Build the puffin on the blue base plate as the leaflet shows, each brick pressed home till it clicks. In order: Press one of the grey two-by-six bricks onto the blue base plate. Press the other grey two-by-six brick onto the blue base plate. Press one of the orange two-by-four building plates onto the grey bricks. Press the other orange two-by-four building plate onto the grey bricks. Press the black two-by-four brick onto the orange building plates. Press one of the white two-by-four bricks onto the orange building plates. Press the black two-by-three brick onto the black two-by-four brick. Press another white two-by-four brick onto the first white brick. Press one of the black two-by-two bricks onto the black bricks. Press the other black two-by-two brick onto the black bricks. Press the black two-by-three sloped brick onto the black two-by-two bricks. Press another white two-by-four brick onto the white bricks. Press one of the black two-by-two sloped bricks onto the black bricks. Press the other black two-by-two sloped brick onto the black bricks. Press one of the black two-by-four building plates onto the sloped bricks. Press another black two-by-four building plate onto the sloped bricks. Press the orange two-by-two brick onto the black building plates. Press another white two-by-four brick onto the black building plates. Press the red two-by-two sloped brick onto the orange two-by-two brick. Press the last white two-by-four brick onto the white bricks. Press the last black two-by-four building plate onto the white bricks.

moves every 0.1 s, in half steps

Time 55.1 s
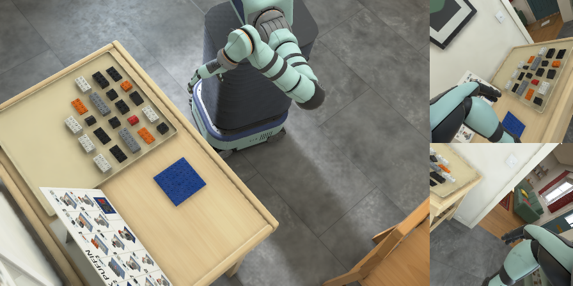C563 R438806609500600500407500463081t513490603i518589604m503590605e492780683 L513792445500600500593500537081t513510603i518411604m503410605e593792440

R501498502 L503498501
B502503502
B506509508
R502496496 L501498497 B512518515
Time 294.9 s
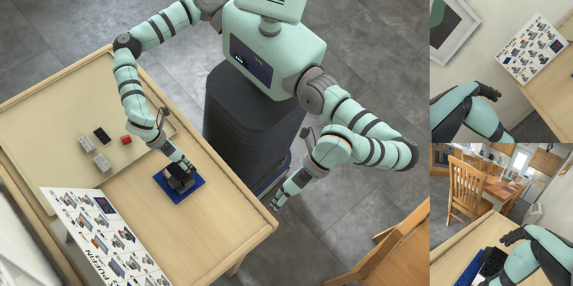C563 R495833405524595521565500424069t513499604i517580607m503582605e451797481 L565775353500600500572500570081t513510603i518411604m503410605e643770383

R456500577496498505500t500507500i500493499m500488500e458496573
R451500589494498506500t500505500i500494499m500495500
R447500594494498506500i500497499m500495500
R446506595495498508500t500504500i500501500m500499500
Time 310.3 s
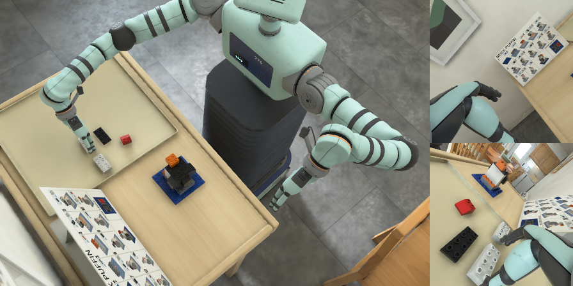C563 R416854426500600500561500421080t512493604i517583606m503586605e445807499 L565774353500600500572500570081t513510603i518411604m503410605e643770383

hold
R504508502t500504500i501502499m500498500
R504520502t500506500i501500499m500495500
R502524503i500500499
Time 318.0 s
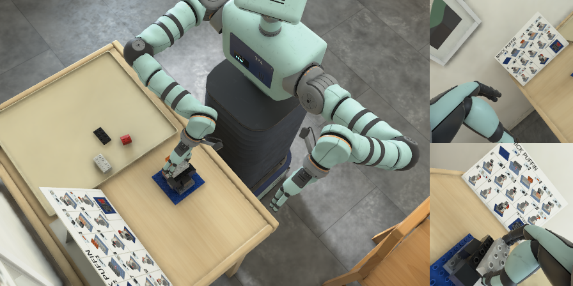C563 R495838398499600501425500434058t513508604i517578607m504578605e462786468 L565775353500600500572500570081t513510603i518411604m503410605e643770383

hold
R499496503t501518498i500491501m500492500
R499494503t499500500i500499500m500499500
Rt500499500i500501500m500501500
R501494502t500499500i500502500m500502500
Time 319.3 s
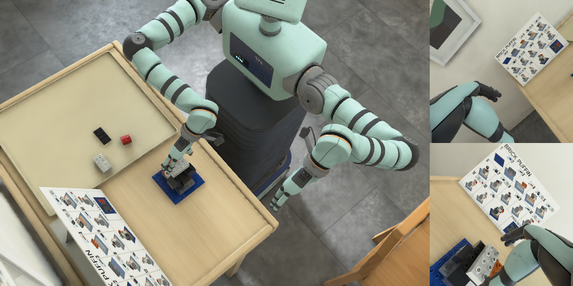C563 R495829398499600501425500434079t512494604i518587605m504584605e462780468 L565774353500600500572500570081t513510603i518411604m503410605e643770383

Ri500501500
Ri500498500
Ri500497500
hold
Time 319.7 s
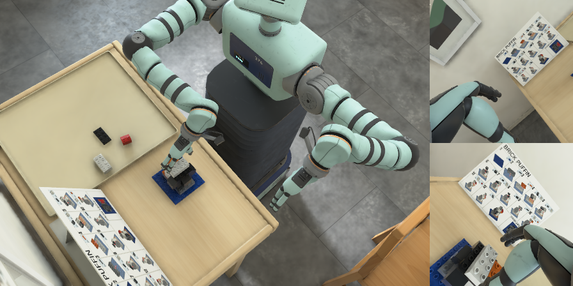C563 R495829398499600501425500434077t512495604i518584605m504584605e462780468 L565775353500600500572500570081t513510603i518411604m503410605e643770383

R499496506t500504500i500497500m500497500
R492496514t501510500i500493500m500491500
R482498528t500511500i500489500m500488500
R466498547499502498500t500509501i500494501m500497500
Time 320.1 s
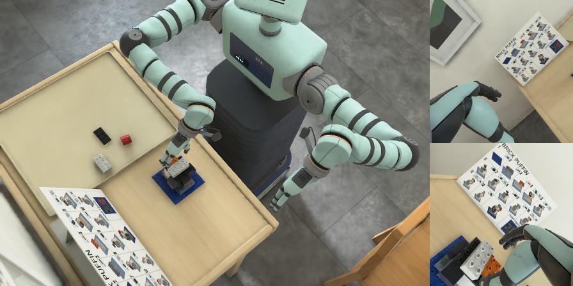C563 R492829402499600501425500434058t513504604i517575605m504575605e459779471 L565775353500600500572500570081t513510603i518411604m503410605e643770383

R452498563t500502500i500499500m500499500
R444500572500504500500t500503500i500499500m500499500
R441502579t501515499i500490500m500494500e453508572
R441508579502504499500t500501500i500499500m500498500
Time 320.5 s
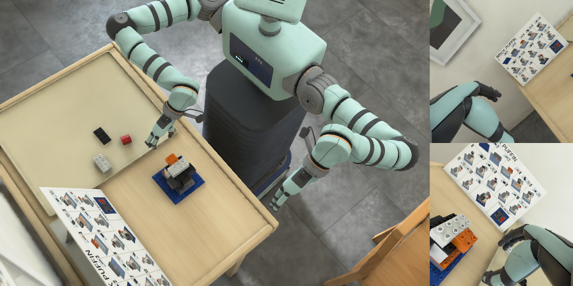C563 R480829417499600500423499436045t513513605i517570606m504572605e448779486 L565775353500600500572500570081t513510603i518411604m503410605e643770383

R441516576502504499500t500502500i500498500m500498500
R443526575t500493500i500502500
R445536574500504500500
R445540574500504500500t500496500
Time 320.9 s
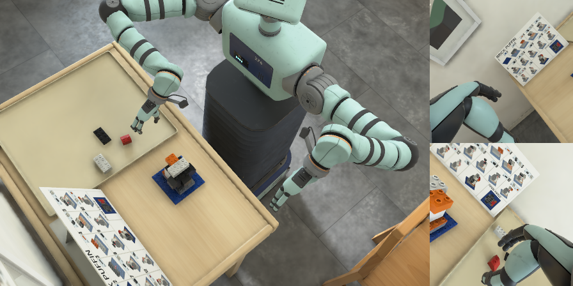C563 R467836433500600499422500438051t513508605i517571606m504572605e440784505 L565774353500600500572500570081t513510603i518411604m503410605e643770383

R445542571502504499500
R448544568502504499500
R454546562
R463544551500502500500
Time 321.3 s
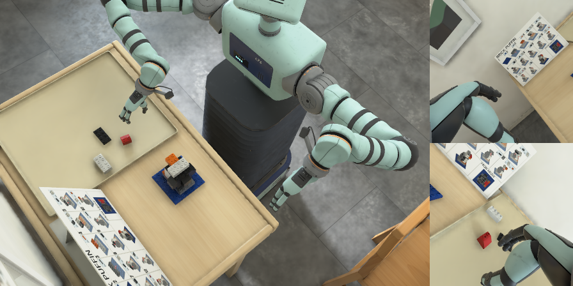C563 R456847447501600500420500439052t513507605i517571606m504572605e438789525 L565774353500600500572500570081t513510603i518411604m503410605e643770383

R475540536
R487534520
R494524509
R499512503
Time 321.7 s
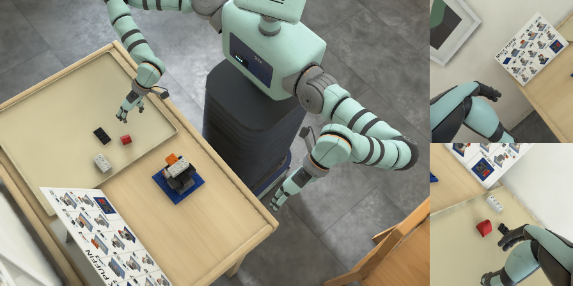C563 R453854451501600500420500440052t513507605i517571606m504572605e438793531 L565774353500600500572500570081t513510603i518411604m503410605e643770383

hold
hold
hold
R498494489500504500500
R493492474500508500500
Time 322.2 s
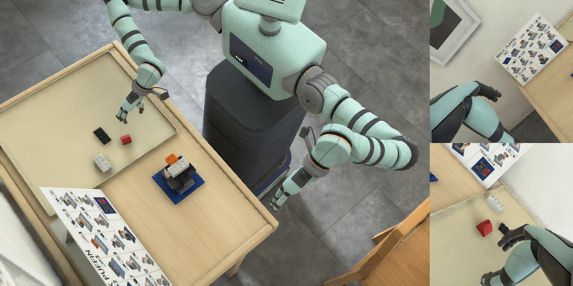C563 R453854450501600500419500441052t513507605i517571606m504572605e438793530 L565774353500600500572500570081t513510603i518411604m503410605e643770383

R488492454501514502500
R485494438499520503500
R486498440498518501500
R489500448500516500500
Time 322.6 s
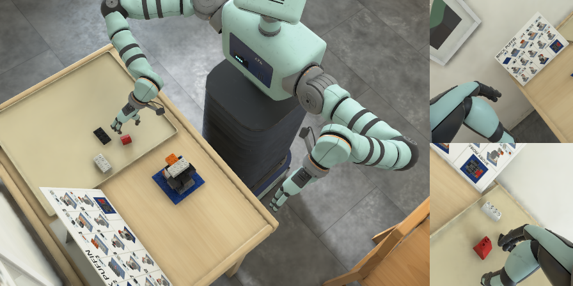C563 R450854438500600500413500451052t513507605i517571606m504572605e439796516 L565775353500600500572500570081t513510603i518411604m503410605e643770383

R491500463498512501500
R495502477498506501500
R498500489
hold
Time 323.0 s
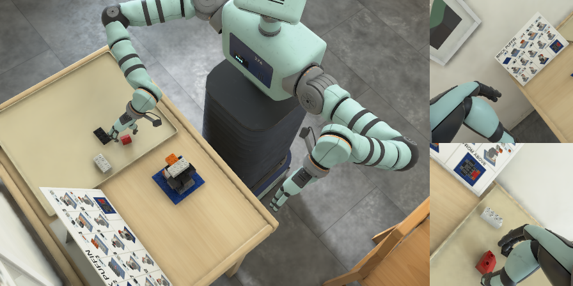C563 R448854431500600501410500457052t513507605i517571606m504572605e440797510 L565774353500600500572500570081t513510603i518411604m503410605e643770383

hold
hold
R500508504t500505500i500497500m500495500
R500520504
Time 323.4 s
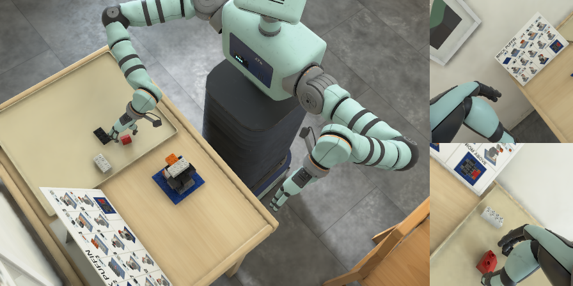C563 R448856431500600500410500456048t513509605i517570606m504569605e440798510 L565775353500600500572500570081t513510603i518411604m503410605e643770383

R502524503i500497500m500495500
R499522503t500504500i500496500m500495500
R499516503t500504500i500495500m500495500
R502508503t500504500i500495500m500495500
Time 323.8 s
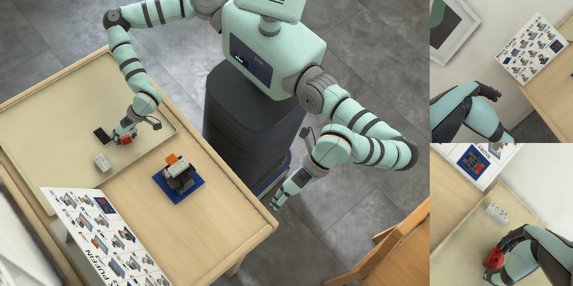C563 R448861432500600500410500456038t513514605i517565606m504563605e440801510 L565774353500600500572500570081t513510603i518411604m503410605e643770383

Rt500504500i500494500m500495500
Rt500504500i500493500m500495500
Rt500504500i500493500m500495500
R499498503t500505500i500493500m500495500
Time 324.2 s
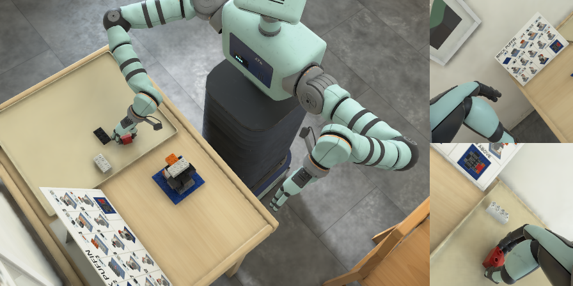C563 R448861432500600500410500456029t513517605i517558606m504558606e440801510 L565774353500600500572500570081t513510603i518411604m503410605e643770383

Rt500503499i500496499m500499499
Rt500510498i500494498m500498499
R499494503t501517496i500490497m500497498
R501480502t501518496i500489497m500495499
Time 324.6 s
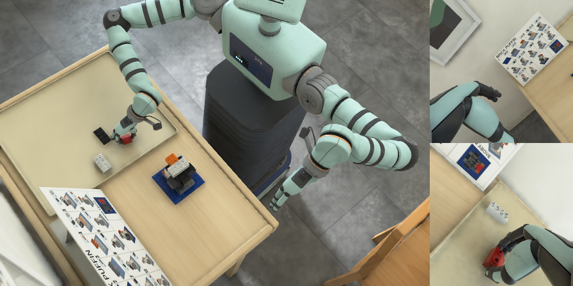C563 R448860432500600500410500456027t513518604i518557606m504558605e440801510 L565775353500600500572500570081t513510603i518411604m503410605e643770383

R503462501t501518496i500488497m500494499
R511438495498498501500
R522420486498494501500t502517496m500494498
R536416475500490500500
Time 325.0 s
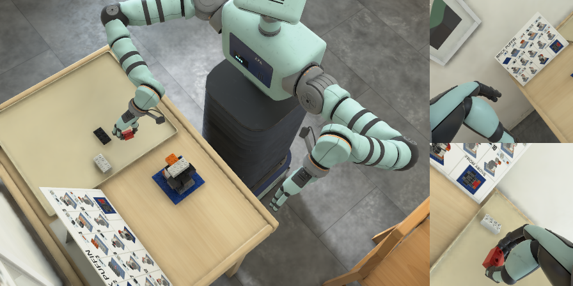C563 R452846429499600499411499454027t513518605i518557606m504557606e440794508 L565774353500600500572500570081t513510603i518411604m503410605e643770383

R550416467500486500500
R560424460500486500500
R566432454500486500500
R573446450500486500500
